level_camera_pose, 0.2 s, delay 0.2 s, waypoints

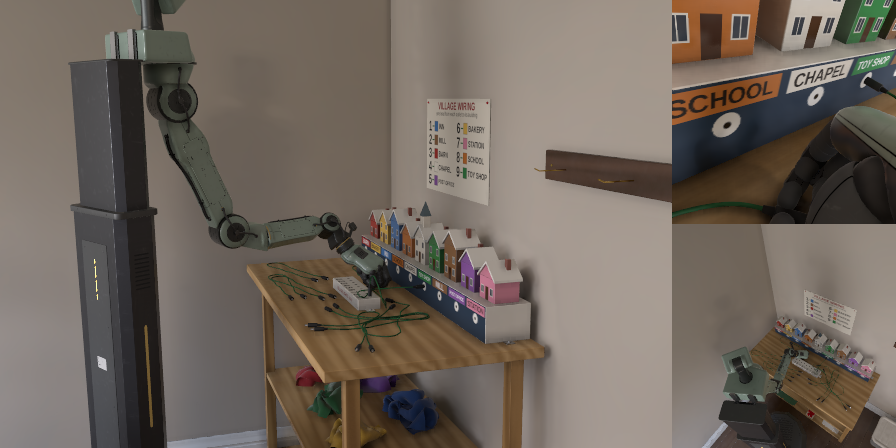R 127 614 2356, 25 93 28, 75 0 -67, 0, tips 23 41 129, 25 64 131, 8 53 78, -13 50 70. Base. Camera 613, 0 17 99, 100 2 0
R532653839525593528575500433000t500500500i500500500m500500500r500500500 B500500500

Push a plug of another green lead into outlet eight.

R529643847524593528569504428001t500512495i502490495m500500499r500502497
